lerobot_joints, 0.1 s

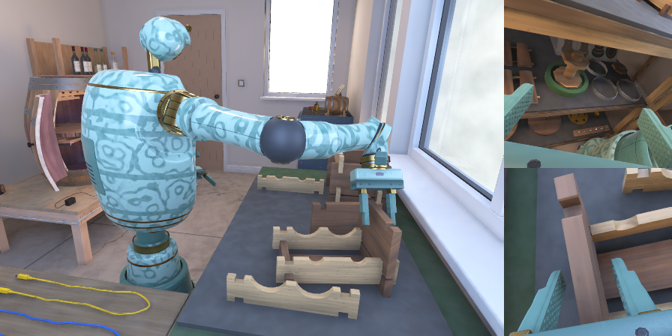R joints 73 83 -71 88 113 -131 -5, 356 -634 153, -27 -39 -88, -82 57 0, 50. L joints -10 57 -23 107 140 -52 104, 314 202 -10, 21 -91 -36, -93 -30 20, 110. Torso joints 355. Base. Camera -269 -1002 487, 55 78 -30, 82 -57 1
{"right_j1.pos": 72.9, "right_j2.pos": 82.7, "right_j3.pos": -70.7, "right_j4.pos": 87.7, "right_j5.pos": 112.8, "right_j6.pos": -130.8, "right_j7.pos": -4.8, "right_grip.pos": 45, "left_j1.pos": -9.9, "left_j2.pos": 57.0, "left_j3.pos": -22.6, "left_j4.pos": 106.9, "left_j5.pos": 140.3, "left_j6.pos": -51.7, "left_j7.pos": 104.3, "left_grip.pos": 100, "t1.pos": 355.5, "forward.pos": 0.0, "left.pos": 0.0, "turn_left.pos": 0.0}

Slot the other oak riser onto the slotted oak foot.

{"right_j1.pos": 76.4, "right_j2.pos": 83.1, "right_j3.pos": -69.2, "right_j4.pos": 88.7, "right_j5.pos": 118.2, "right_j6.pos": -139.0, "right_j7.pos": -1.3, "right_grip.pos": 45, "left_j1.pos": -9.9, "left_j2.pos": 57.0, "left_j3.pos": -22.6, "left_j4.pos": 106.9, "left_j5.pos": 140.3, "left_j6.pos": -51.7, "left_j7.pos": 104.3, "left_grip.pos": 100, "t1.pos": 355.5, "forward.pos": 0.1, "left.pos": 0.0, "turn_left.pos": 0.0}
